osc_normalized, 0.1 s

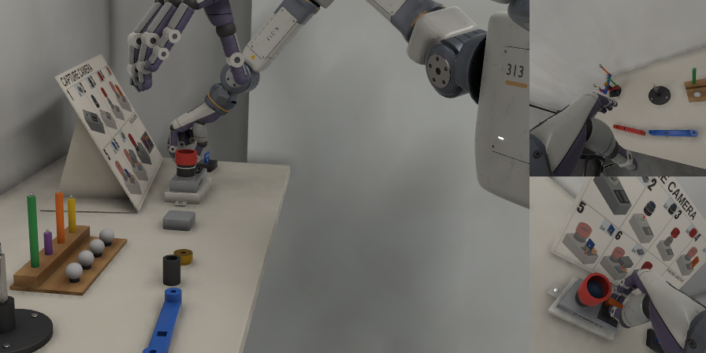R 385 -703 63, 2 -3 -100, 82 -57 4, 8, tips 16 35 124, 23 58 125, 6 58 125, -10 43 56, -22 42 51. L 624 -37 346, 0 0 -100, -100 0 0, 96, tips 15 12 123, 21 -106 124, 4 -106 125, -13 -107 122, -28 -104 102. Camera 889 675 447, -43 -86 -27, -90 44 4

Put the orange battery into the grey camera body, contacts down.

[-0.003, -0.002, 0.004, 0.000, 0.000, 0.000, 0.81, -0.003, -0.027, 0.006, 0.000, 0.020, 0.003, -0.001, 0.022, 0.003, 0.000, 0.000, 0.000, 0.000, 0.000, 0.000, 0.000, 0.000, 0.000, 0.000, 0.000, 0.000, -1.00, 0.000, 0.000, 0.000, 0.000, 0.000, 0.000, 0.000, 0.000, 0.000, 0.000, 0.000, 0.000, 0.000, 0.000, 0.000]
